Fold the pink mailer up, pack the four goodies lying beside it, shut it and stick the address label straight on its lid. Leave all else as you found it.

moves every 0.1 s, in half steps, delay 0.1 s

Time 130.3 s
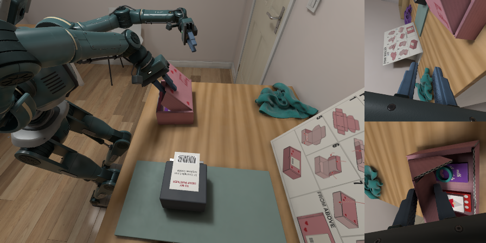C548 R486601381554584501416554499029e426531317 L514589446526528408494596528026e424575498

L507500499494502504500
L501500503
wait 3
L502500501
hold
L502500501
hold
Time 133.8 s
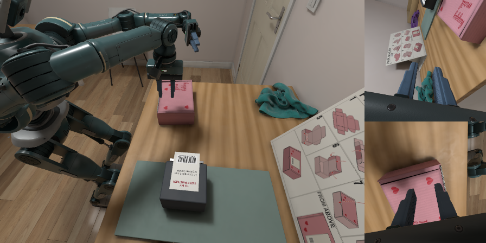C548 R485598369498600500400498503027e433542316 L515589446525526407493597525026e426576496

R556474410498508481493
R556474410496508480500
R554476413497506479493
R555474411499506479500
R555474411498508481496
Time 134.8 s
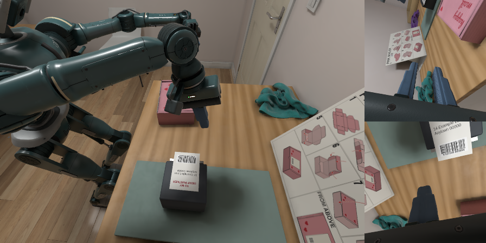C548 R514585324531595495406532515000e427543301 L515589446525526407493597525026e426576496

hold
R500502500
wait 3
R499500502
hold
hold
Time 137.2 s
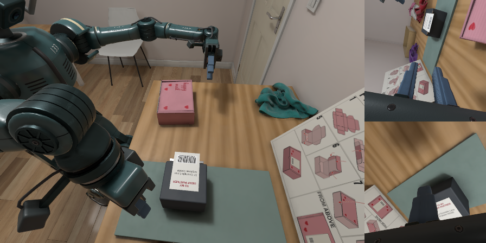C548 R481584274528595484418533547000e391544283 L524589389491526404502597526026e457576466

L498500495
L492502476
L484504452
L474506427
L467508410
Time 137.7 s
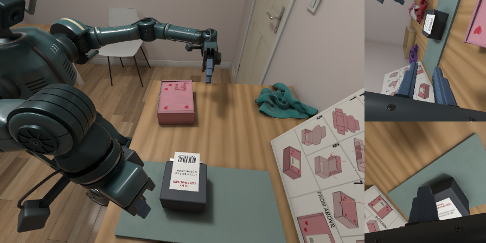C548 R481584274528595484418533547000e391544283 L520589379491526404502597526026e458576465

L467508405
L465508404
L466508407
L466510407
L467510405e505498449
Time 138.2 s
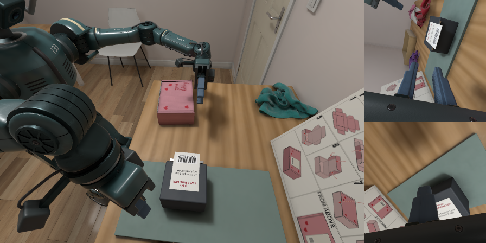C548 R481584274528595484418533547000e391544283 L511592353491526404502597526026e460577456

L467512405e503494444
L469522411
L474536418
L486546444
L493550470
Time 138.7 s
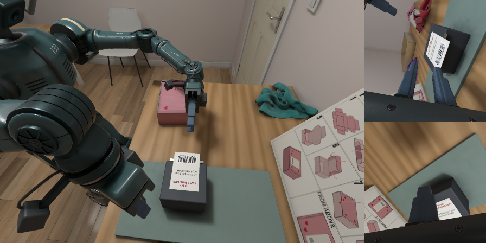C548 R481585274528595484418533547000e391544283 L503600330491526404502597526026e460580441

L497534487
hold
hold
hold
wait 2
L497516487
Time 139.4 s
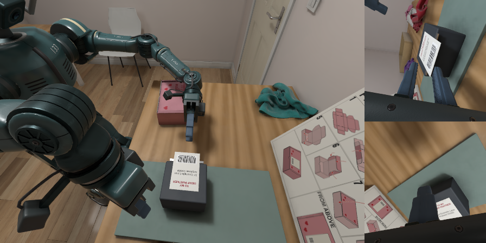C548 R481584274528595484418533547000e391544283 L503604328491526404502597526026e460583439

L495530475
L494530468
L494518468
L495510466
L497506470498500499487
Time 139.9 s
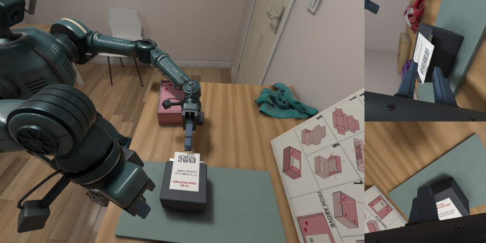C548 R481584274528595484418533547000e391544283 L501610321491526404502597526026e459587430

L498500481
L500496496500500500475
L502492501
hold
L500498500
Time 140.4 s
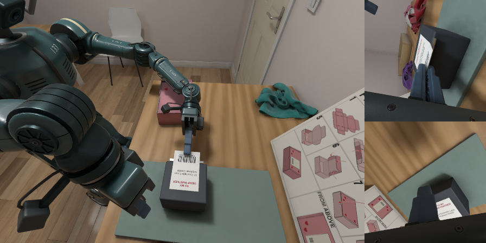C548 R481584274528595484418533547000e391544283 L501609318491525404502597525000e458587428

hold
hold
hold
L501482503
L501462503
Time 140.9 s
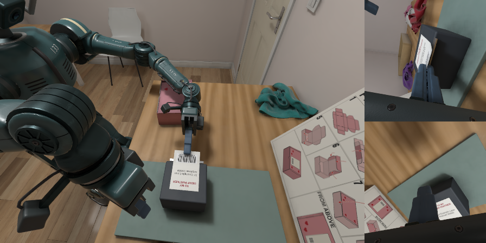C548 R481585274528595484418533547000e391544283 L501609318491525404502597525000e459586428

L501446507
L499438506
L501428507
L501430507
L500456504
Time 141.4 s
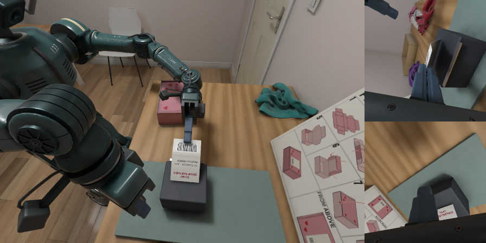C548 R481585274528595484418533547000e391544283 L502592319491525404502597525000e460576431

hold
hold
hold
L500498496
L499494488500496500500
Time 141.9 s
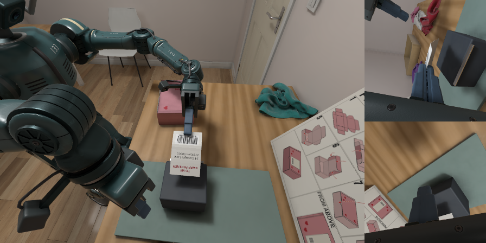C548 R481584274528595484418533547000e391544283 L501588320491525404502597525000e459575431

L498490481500494500500
L497484474500490500500e497478487
L499480466500486500500e493466483
L497476461500484500500e491464478
L495474457500480500500e489460477
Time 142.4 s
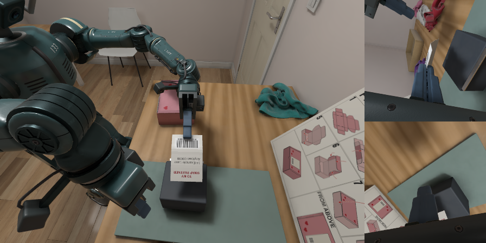C548 R481585274528595484418533547000e391544283 L501585313500526403500597526000e458568427

L495472457500476500500e484448474
L493476461500474500500e479440470
L493480465501474498500e475440470
L495484470501476498500e471446468
L494488477500476500500e470452470
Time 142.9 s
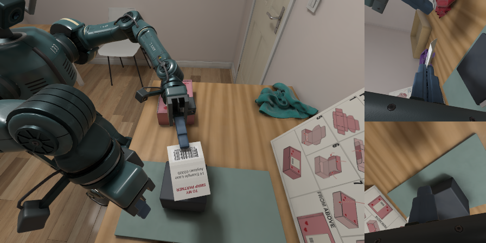C548 R481584274528595484418533547000e391544283 L499578302522526406494597525000e452553418

L495492484500478500500e473460473
L495496488500480500500
L494498490500478500500e480476481
L489502490500476500500e494496490
L487508494500474500500e510520498
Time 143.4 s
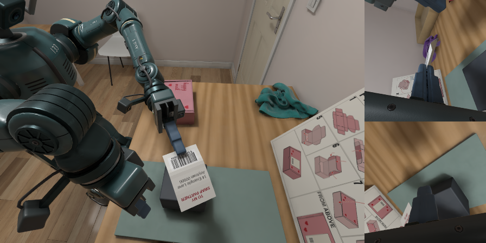C548 R481584274528595484418533547000e391543283 L497576297542525413489597523000e447546413

L487514498500476500500e521542504
L487514504500474500500e522552504
L485516508500474500500e520556501
L483518512500474500500e514552494
L481520515500472500500e507542490
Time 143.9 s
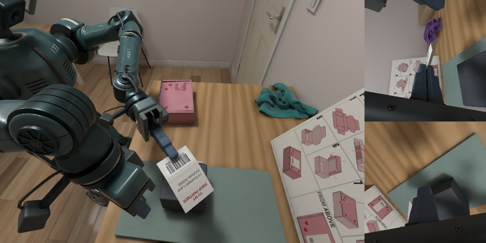C548 R481584274528595484418533547000e391544283 L493580298561526425483597520000e452559413

L477522520500474500500e504534488
L475524523500474500500e500526491
L478524527500476500500e499522488
L478522527500478500500e498518490
L479518525498482499500
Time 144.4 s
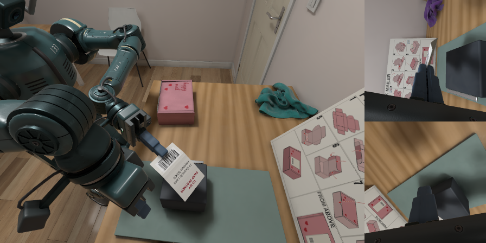C548 R481584274528595484418533547000e391544283 L487587305577526442479596516000e452566410

L480518522501484498500
L484514519501488498500
L488510514500492500500
L495506511499494502500
hold
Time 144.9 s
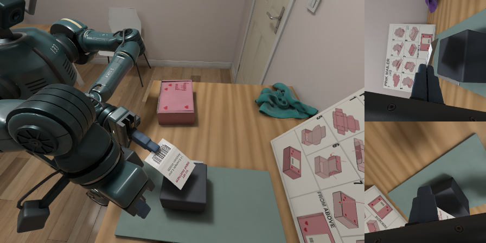C548 R481584274528595484418533547000e391544283 L482590310584526452478597513000e451568409

hold
hold
B498500504
B494501515
B489501529
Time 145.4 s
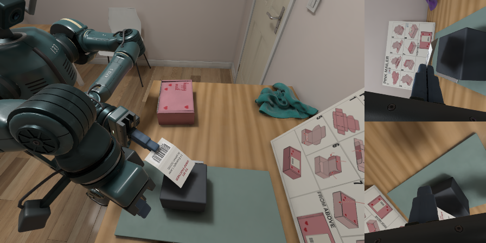C548 R482585275528595484417532546000e393544285 L482591311584526453477597512000e450568412

B484501543
B480502554
B476502562
B474502569
B473502572
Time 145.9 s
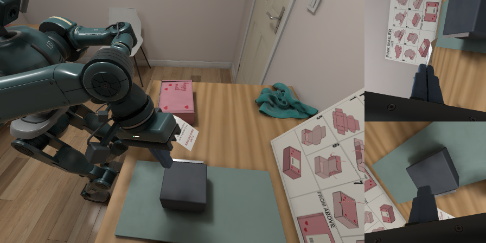C548 R493585307531595490410532529000e404544300 L486591342592526470475597508000e433568436

B474502569
B475501565
B478501558
B481501548
B486501537
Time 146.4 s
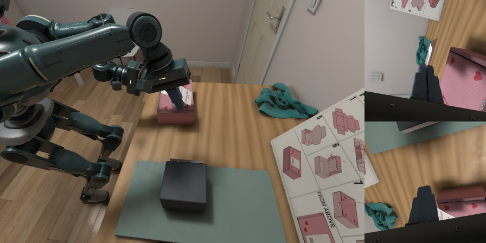C548 R497584349532595498406532506000e413544319 L482590382596526494474597501000e409568458

B492501523
B497501510
hold
hold
hold
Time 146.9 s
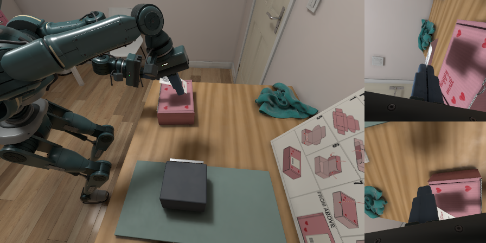C548 R497585359533595500405533500000e414544323 L480591391597526500474597500000e404568462

hold
R504510524 L506528501
R508524551 L513554500
R514534574 L509562500500498500500
R516536584 L500552500
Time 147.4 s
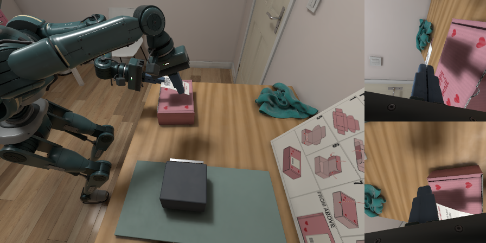C548 R498588366532595500405532500000e417546330 L481598391597526500474597499000e404573460

R514538588 L494544499
R514540585500498500500 L493540501
R512548575 L493538501e501514498
R510556561 L494536499
R507560535 L496520498
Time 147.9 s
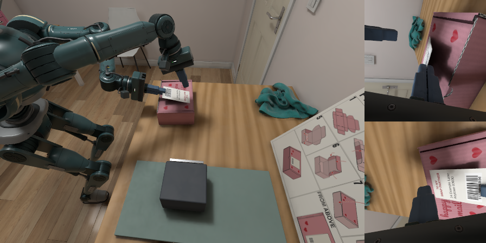C548 R501600389532595500405532499000e422554348 L480610391597526501474597499000e405579460

R504562515
R502550505 L500500500
R500536500
R500526500
R500522500
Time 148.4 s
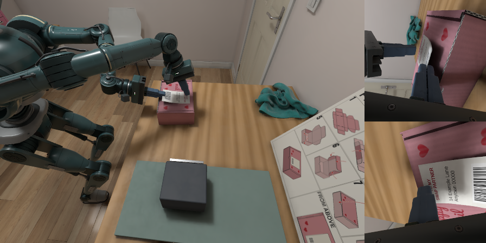C548 R502614392532595500405532499000e423559348 L480612391597526501474597499000e405579460

R500514500
hold
hold
R500506500
R500510500
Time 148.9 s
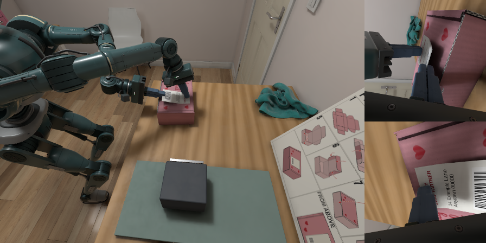C548 R502616392532595500405532500000e424560348 L480612391597526501474597499000e405579460

hold
hold
L500496500500500500513
L500492500
L497492501
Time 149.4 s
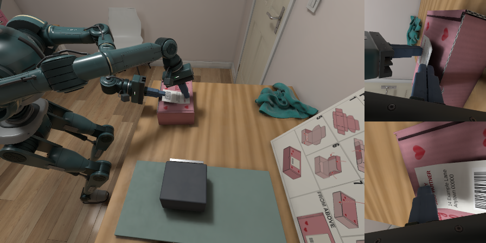C548 R502616392533595500405533500000e424560348 L480611391597526501474597500006e405579460

L493496501
L480496499
L468494502
L463492506
L462488514
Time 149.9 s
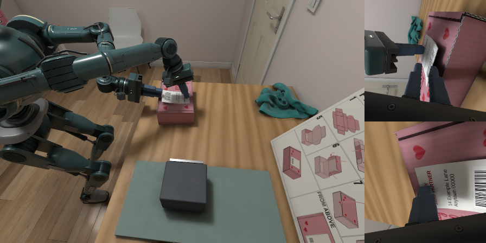C548 R502616392533595500405533500000e424560348 L474609391597526501474597500013e404578462

L457478532e496478538
R501506498 L458468553500500500512e492466556
R498492499 L475462572
R491476500 L494458584499500502522
R464478500e489460468 L501456588
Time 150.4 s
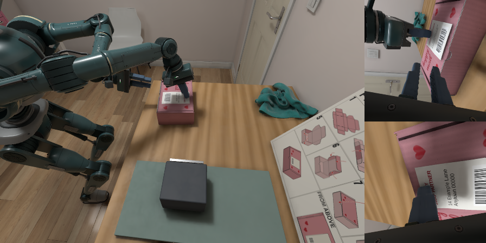C548 R502615392532595500405532500000e423558347 L465601405597526500474597500027e401570480

R442494500 L502456590500500500514
R458520499 L503458589
R485538499500500500500 L505460585500500500506
R497528501 L504468569e461476556
L502478546e472484538
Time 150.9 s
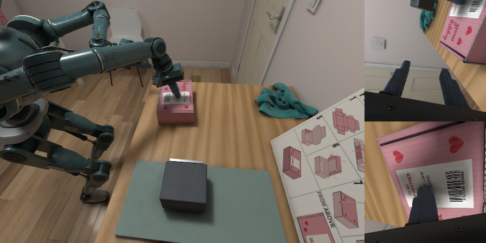C548 R493616392533594500406533500000e422554340 L465589429597526500474597499050e390564501

R500514500 L502490523e486496520
R500510500
R497494501
R488478501
R464478500
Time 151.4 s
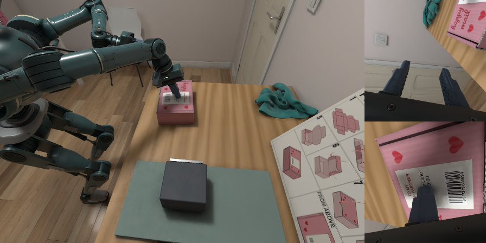C548 R492615392532595500405532499000e421552339 L465587433597526500474597499050e388563504

R445494499
R460520500
R487536500
R497528501 L502502501
R500514500
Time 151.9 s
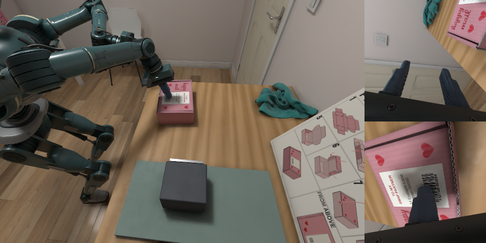C548 R483616392533594500406533500000e420550334 L465587433597526500474597499050e388563504

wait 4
L503500499
hold
L503502499
hold
hold
hold
R500480500
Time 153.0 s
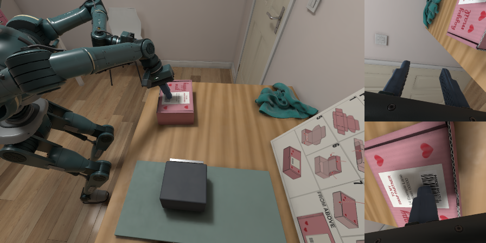C548 R483616392533594500406533500000e420550334 L465587433597526500474597499050e389563503

R498448495499500502510
R497422474500500500509
R493422447500500500521
R491438424
R489450410500500500522e466478429
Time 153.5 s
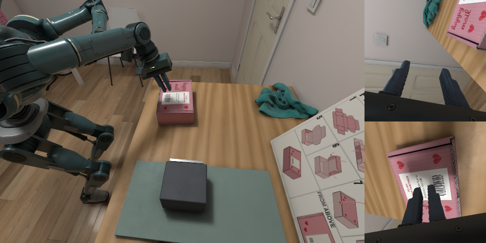C548 R482599381533595500405533499020e415543325 L465587433597526500474597499050e389563503

R486454406e461484429
R488454407500500500517e461490434
R488456407
R488458411499500502509
R490466430
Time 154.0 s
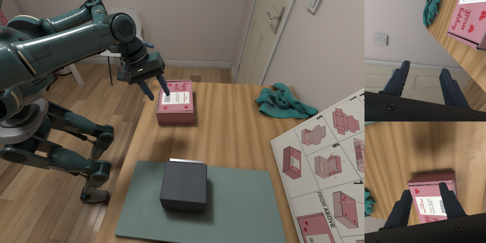C548 R479587356533594500406533499050e404541307 L465587433597526500474597499050e388563503

R494476454
R497490479
hold
hold
hold
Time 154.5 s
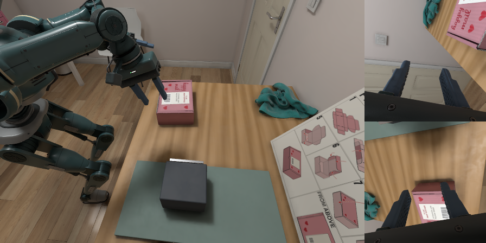C548 R478584349533595500405533499050e402541303 L465587433597526500474597499050e389564503

hold
hold
hold
hold
hold
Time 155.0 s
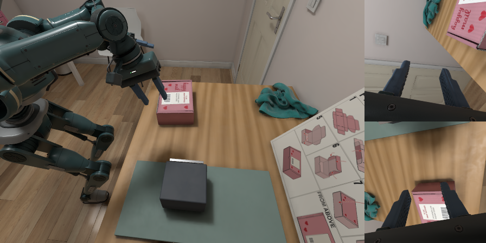C548 R478584349533595500405533499050e402541303 L465587433597526500474597499050e389564503

hold
hold
hold
hold
hold
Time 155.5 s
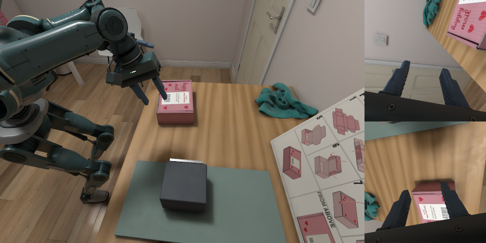C548 R478584349533595500405533499050e402541303 L465587433597526500474597499050e389564503

done
